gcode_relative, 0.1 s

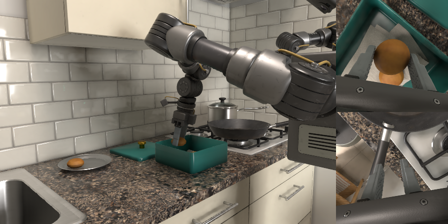R 410 -336 176, 0 0 -100, 92 -39 0, 28. L 558 156 78, 20 9 -97, 42 -91 0, 55. Camera -179 844 324, 75 -65 -13, -66 -75 -2

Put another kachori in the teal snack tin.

T1 G91 G1 X0.1 Y0.0 Z0.0
T2 G91 G1 X0.0 Y0.4 Z-12.5 A0.0 B0.0 C0.0 S53.7
